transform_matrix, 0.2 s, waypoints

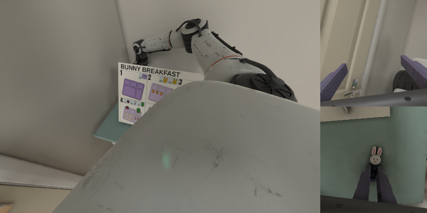R 516 -517 866, 0 0 -100, 100 8 0, 14. L 93 359 1247, 82 -52 24, -58 -73 37, 128. Base. Head -58 50. Camera 110 -65 1351, 34 -55 -77, -85 -53 0
right matrix: -0.076 0.997 0.004 0.516 0.997 0.076 0.001 -0.517 0.001 0.004 -1.000 0.866; gripper: 0.014
left matrix: 0.014 -0.576 0.817 0.093 0.442 -0.729 -0.522 0.359 0.897 0.368 0.244 1.247; gripper: 0.128
base: 0.000 0.000 0.000
head: -1.013 0.872

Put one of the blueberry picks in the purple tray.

right matrix: -0.079 0.997 0.005 0.516 0.997 0.079 0.000 -0.517 0.000 0.005 -1.000 0.864; gripper: 0.012
left matrix: 0.014 -0.576 0.817 0.093 0.441 -0.730 -0.522 0.358 0.897 0.368 0.244 1.247
